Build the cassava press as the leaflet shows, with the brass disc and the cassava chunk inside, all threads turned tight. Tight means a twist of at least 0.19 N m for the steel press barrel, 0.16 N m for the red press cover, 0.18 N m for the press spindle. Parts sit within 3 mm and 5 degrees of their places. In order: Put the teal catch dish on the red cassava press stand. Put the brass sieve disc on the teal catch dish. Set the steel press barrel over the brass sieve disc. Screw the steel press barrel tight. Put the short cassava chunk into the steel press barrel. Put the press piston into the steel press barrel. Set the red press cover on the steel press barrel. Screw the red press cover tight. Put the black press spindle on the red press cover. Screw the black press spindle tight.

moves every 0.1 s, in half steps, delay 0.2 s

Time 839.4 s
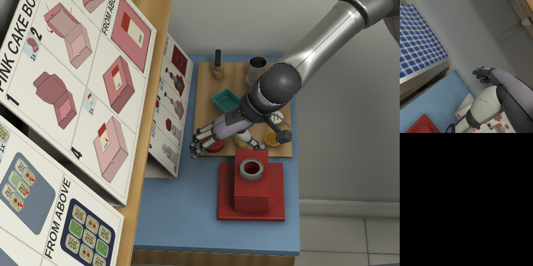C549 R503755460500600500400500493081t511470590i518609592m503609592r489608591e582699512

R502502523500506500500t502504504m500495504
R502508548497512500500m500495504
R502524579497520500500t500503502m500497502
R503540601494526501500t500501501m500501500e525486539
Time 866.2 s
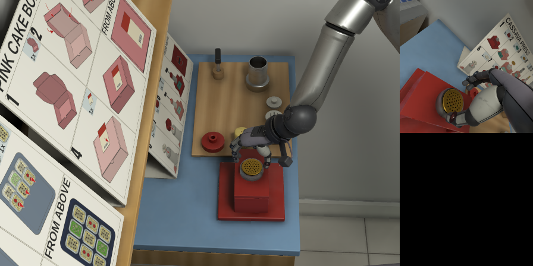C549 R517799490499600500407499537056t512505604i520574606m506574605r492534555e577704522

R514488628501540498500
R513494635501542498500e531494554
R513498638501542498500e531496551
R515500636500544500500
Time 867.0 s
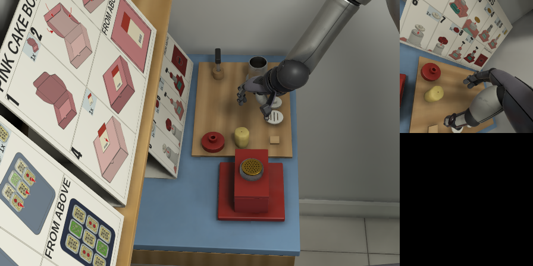C549 R520796531499600500432500573065t512501604i520578606m506579605r492534555e587702539

R513512638501542498500
R515514636500542500500
R514518634500544500500
R514522628502542501500
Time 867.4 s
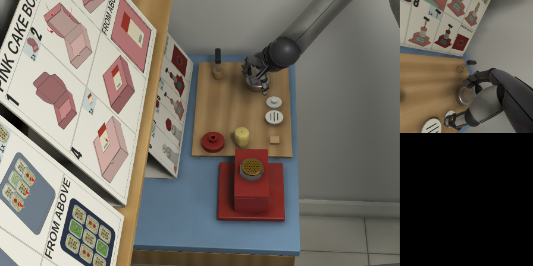C549 R522798555500600500453500588065t512501604i520578606m506579605r492534555e590704548

R510526607503536500500
R509528580503528500500
R507520545
R503510518
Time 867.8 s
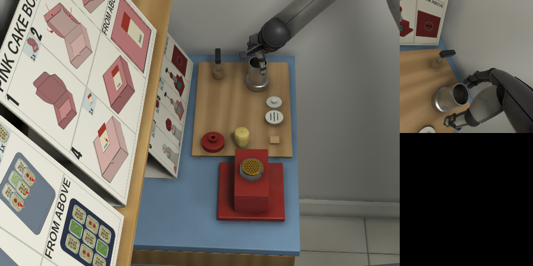C549 R524801575500600499473501596065t512501604i520578606m506579605r492534555e589709554

R502502504500502500500
hold
R500498497
hold
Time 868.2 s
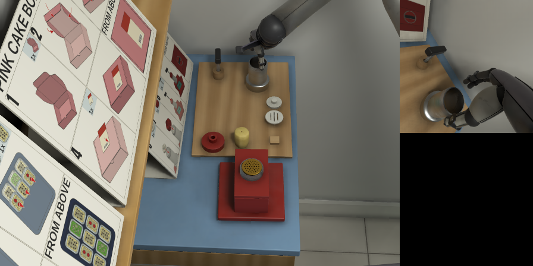C549 R525804583500600500483500598065t512501604i520578606m506579605r492534555e588712556

R500500497
R500516497502500501500
R500534497
R501548496
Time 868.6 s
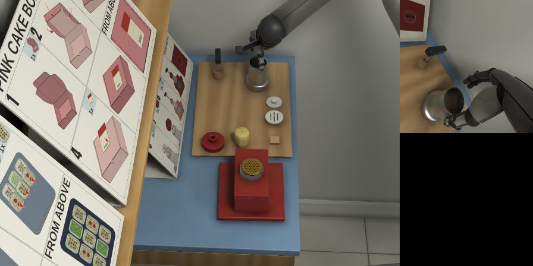C549 R525804583500600500483500599065t512501604i520578606m506579605r492534555e588712556

R500546497
R500532497
R501514498
hold
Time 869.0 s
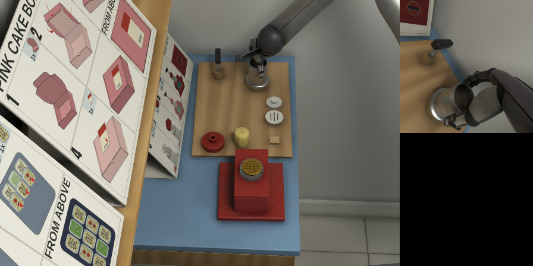C549 R525812583500600500483500599065t512501604i520578606m506579605r492534555e584715556

hold
hold
Rt501504500i500498500m500496500
Rt501512500i500490500m500488500
Rt500512500i500490500
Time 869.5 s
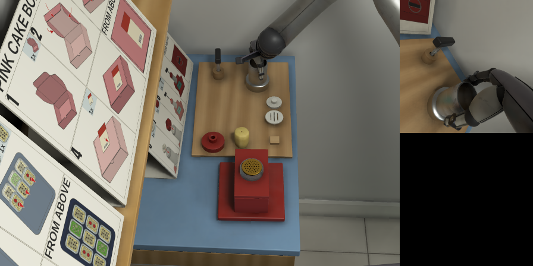C549 R525813583500600500483500599065t512501604i520578606m506579605r492534555e583716556

Rt500512500i500490500m500488500
Rt500498500i500490500m500498500
Rt500507500i500499500m500496499
Rt501516498i499497499m500493498r500500498
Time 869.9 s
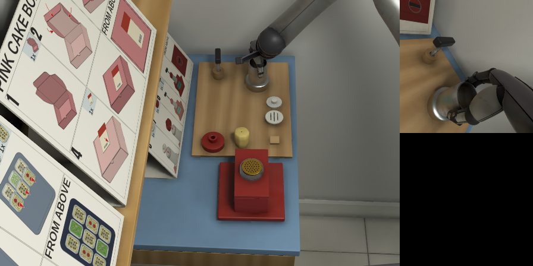C549 R525813583500600500483500599047t513509605i520568606m506569606r492534555e583716556

Rt502525496i499495499m499491498
Rt502523496i499493499r500500497
R501492498t501523496i499489499m500487497
R501486498r500500498
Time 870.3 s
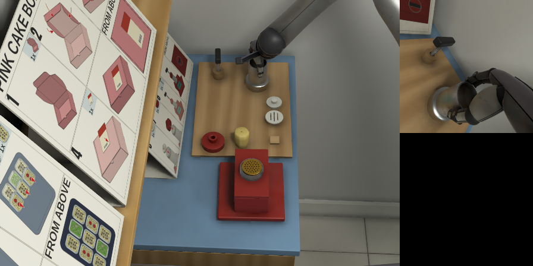C549 R525813583500600500483500599045t513511605i520568605m505568605r492534553e583716556

R501474498r500500498
R501464496500498500500r500500498
R499456479500484500500
R498454462500470500500r500500498
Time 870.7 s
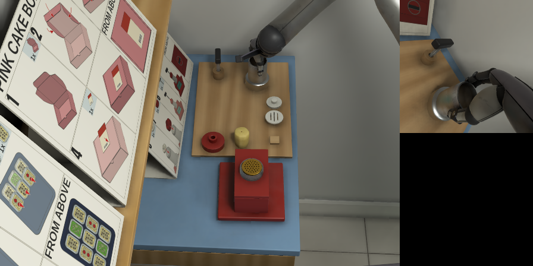C549 R525811583500600500483500599045t513511605i520568606m505568605r492534551e584715556

R498456446500458500500
R497460438500456500500
R495466434500454500500r500501499
R495470431500454500500
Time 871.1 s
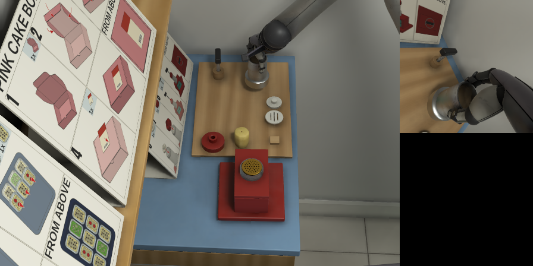C549 R524804577500600500466500594045t513511605i520568606m505568605r492534549e589710555

R495474431500454500500
R496474429500454500500r499501499
R495474431500454500500
R495474431500454500500
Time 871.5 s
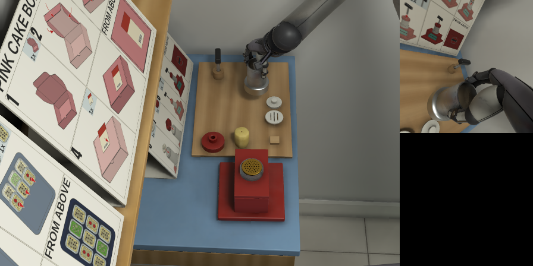C549 R524800567500600500445500583045t513511605i520568606m505568605r492535548e594706554

R495476431500454500500
R494476428500454500500
R494478428500454500500e511480478
R494478428500454500500e506472455
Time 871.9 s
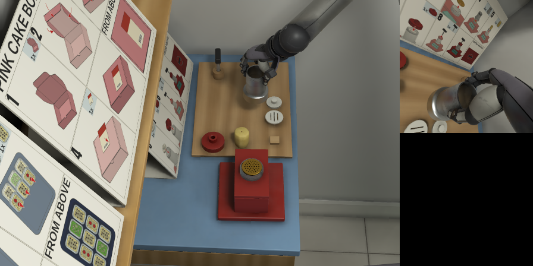C549 R522795554500600500422500563045t513511605i520568606m505568605r491535547e598704553

R496478429500454500500e501466442
R496478429499454502500e501468439
R495478431499454502500e500474446
R495480431498454499500e501480452
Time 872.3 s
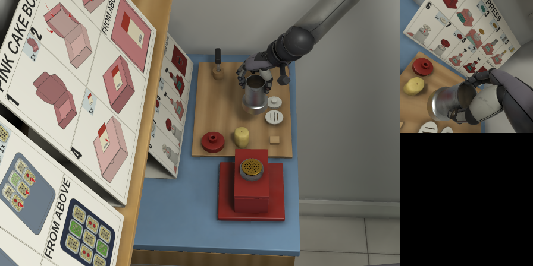C549 R521792543500600501409500542045t513511605i520568606m505568605r491535547e599700547

R494480428498454499500e499486463
R494480428500454500500e499492476
R494482428499454502500e500500497
R494482428500454500500e498510527
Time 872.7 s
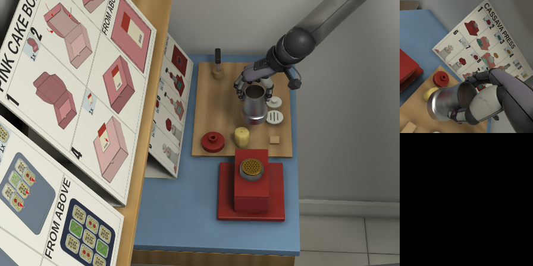C549 R520789532500600500401500516045t513511605i520568606m505568605r491535547e599696538

R494484428500452500500e495524553
R494484428500452500500
R494484428500452500500
R494484428500454500500
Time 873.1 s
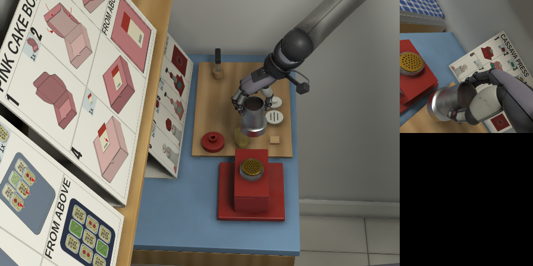C549 R519786519500600500401500489045t513511605i520568606m505568605r491535547e598697540

R494484428500454500500e467558569
R494486428500454500500t500523495r500501499e460562561
R494486428499454502500e454566553
R496490429497454500500e449562536
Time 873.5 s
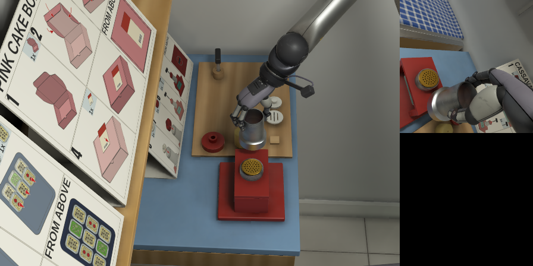C549 R518784506500600501409501458045t513511605i520568606m505568605r491536547e595704551

R495498431497456500500e446562525
R495506437500458500500e446560515
R497512456500470500500e459550513
R501514477e477534509
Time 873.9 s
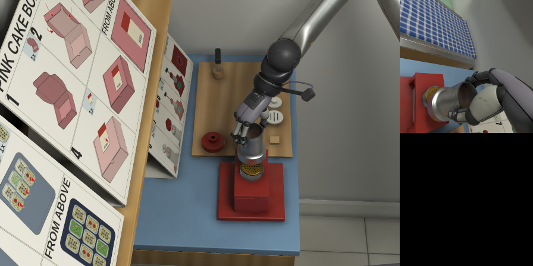C549 R517783494500600500423500436044t512511604i520568606m505568605r491536546e586715558

hold
R503504497499500502500
R503498497
hold
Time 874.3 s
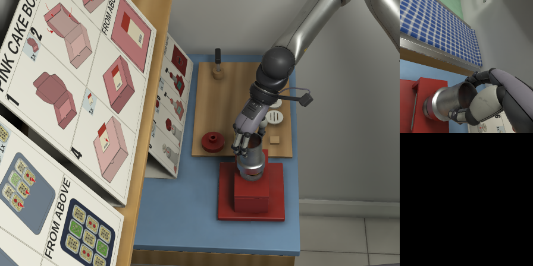C549 R516785490500600500430500428044t512511604i520568606m505568605r491536546e581722560

hold
R503504500
R506512499
R506516499
R504516498
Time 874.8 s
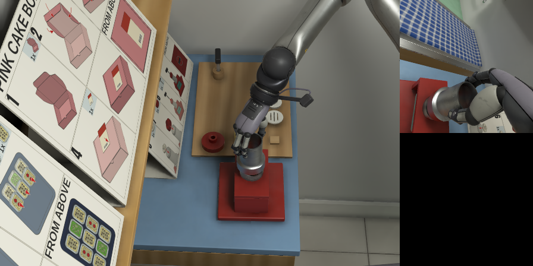C549 R516785490500600500430500429044t512511604i520568606m505568605r491536546e581722560

R501514498
R503512497
R501512498
R501510498
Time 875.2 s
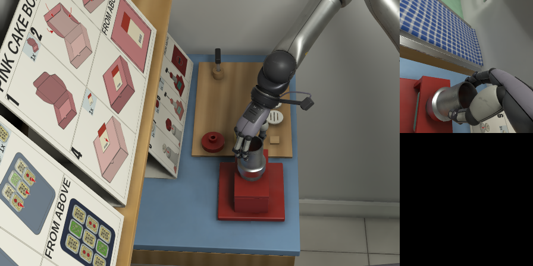C549 R517789490500600500430500429044t512511604i520568606m505568605r491536546e580722560

R501506498
hold
hold
Rt502523496
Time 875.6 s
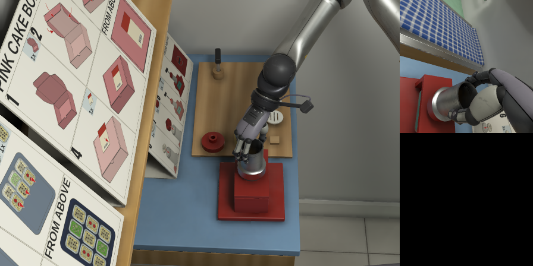C549 R517791490500600500430500429045t512511604i520568606m505568605r491536546e580723560

R500498497500504500500
R500500497500520500500
R501500496500540500500e510440454
R501500496501564498500e518402409
R501500496501580498500
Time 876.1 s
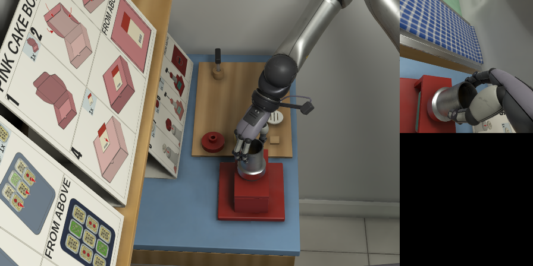C549 R517791490500600499426500433045t512510605i520567606m506568605r491536546e580721559

R500500497500594500500
R500500497500604500500
R500500497502612501500
R497500497502614501500t505523495
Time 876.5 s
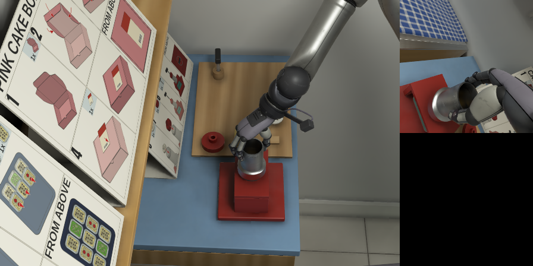C549 R517791490501600500404500473045t511510604i520567606m505568605r491536546e583705542

R498500496502616501500
R498500496500614500500
R498500496500614500500
R498500496500614500500
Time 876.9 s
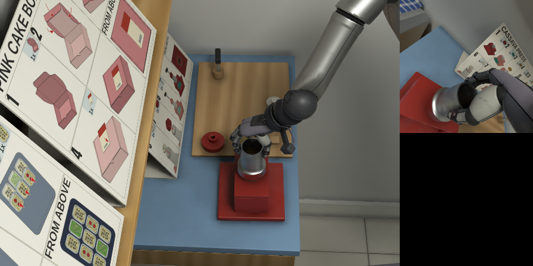C549 R517791490500600500408500539045t513510604i520567606m505568605r491536546e583700523

R498500496500614500500e463532425
R498500496500614500500
R497500497501614498500
R497500497500614497500
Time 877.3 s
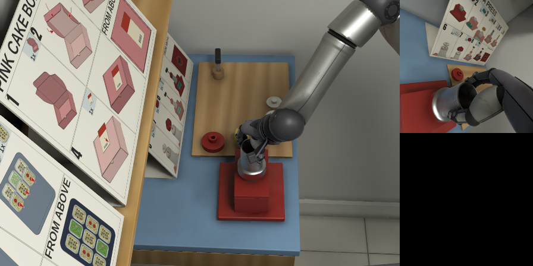C549 R516791490499600500452500588045t512510604i520567606m505568605r491536546e577703509

R497500497498614499500
R498500496498614499500e446560497
R497500497500614500500
R498500499498616499500e448562522
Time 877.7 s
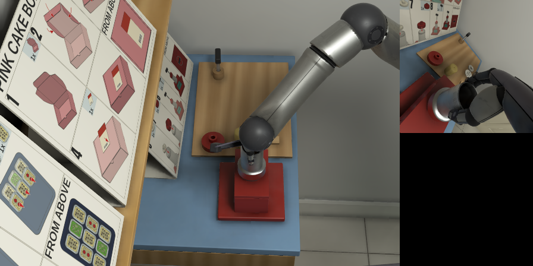C549 R516791490500600500518500598044t511511604i520567606m505568605r491536546e570711502

R498500499498616499500e451562540
R498500499497616500500e452562564
R498500499498614499500e458560579
R499500502498614499500e467554590
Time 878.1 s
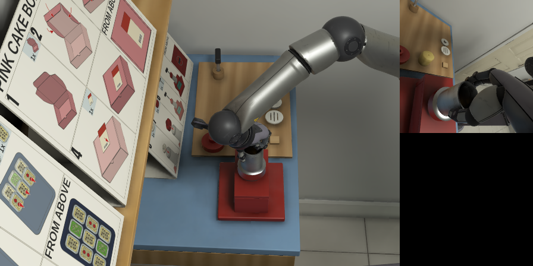C549 R516791490500600501570500572044t512512604i520568606m505569605r491536546e561721504

R499500502498614499500t503521496i498488498m500485497e478548596
R500500500497616500500e492540605
R500500500497616500500e501540612
R500500500497616500500e513538620
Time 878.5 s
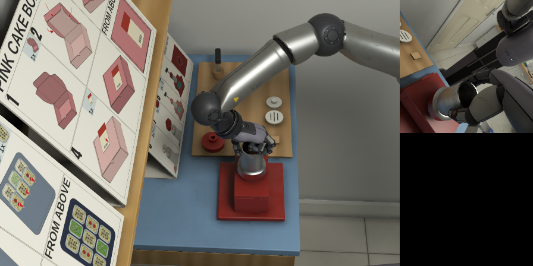C549 R516791490500600501600500505044t514512604i520569605m505569605r491536546e555730518

R500500500498616499500e523538620
R500498500498616499500e535532617
R500498500497592500500
R500498500497556500500
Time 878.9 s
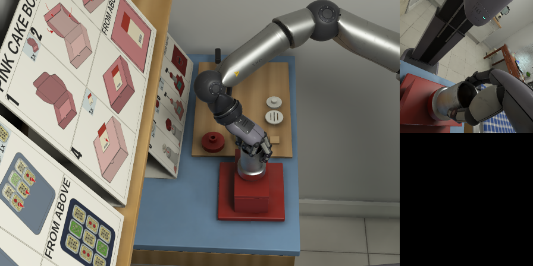C549 R517791490500600501581500441044t515511604i520568605m505568605r491536546e557736537

Rt500522496m500487497
hold
hold
Rt500521496i499489499
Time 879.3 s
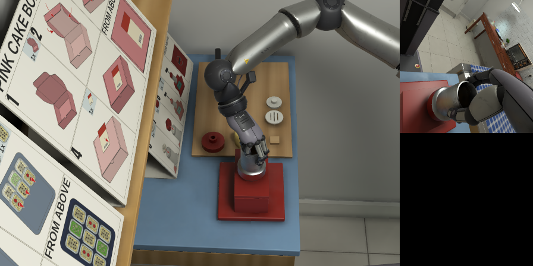C549 R517791490500600500558500419044t515511604i520568605m505568605r491536546e561738548

R500500500500498500500t500510499i499495500m500494499
R500500500500490500500t500499500i500501500m500500501
R500500500500470500500t500498500i500502500m500501500
R500500500500448500500t500497500i500503500m500502500
R498500499500422500500t500496500i500503500m500503499
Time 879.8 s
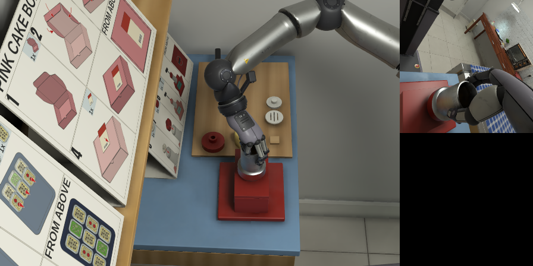C549 R517791491501600500559500419046t514511604i520569605m505569606r491536546e561738548

R498498499500404500500t499495500i500504500m500504500r500499502
R500498497500392500500m500504499r500498505
R501498496500388500500t499498500r500498506
R502498494500388500500t499500500i500499500m500499500r501498506
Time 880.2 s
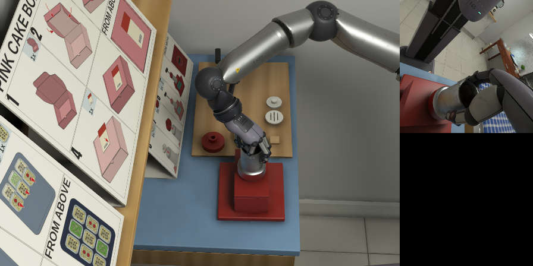C549 R516791491500600500585500448054t514507604i520573605m505573605r491536547e556740539

R501498496502388501500r501499504
R503498497502388501500r500500503e499478450
R503498497502388501500e508456452
R503498497500388500500e518434453
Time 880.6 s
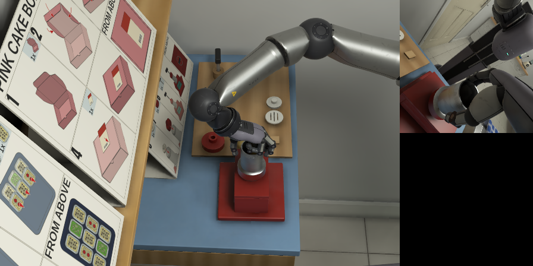C549 R516791491500600500599500512057t513505604i520574605m505574605r492534554e552741526

R503498497500388500500e528422456
R503498497500388500500e533424470
R503498500500388500500
R503498500500388500500
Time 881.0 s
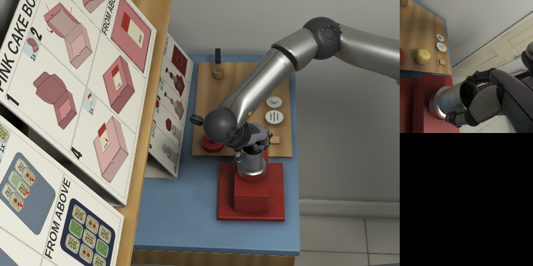C549 R516792490500600500571500570056t513505604i520574605m505574606r491534555e555731518

R503498500500388500500
R503496497500388500500
R503496497500388500500
R503498497500390500500
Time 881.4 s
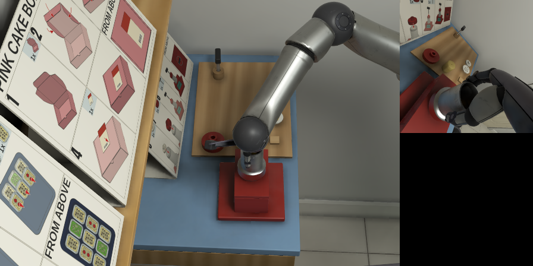C549 R516792490500600500512500599056t513505604i520574605m505574606r491534555e560722519

R504498498500390500500
R504498498500390500500
R504498498500388500500
R503498500500388500500
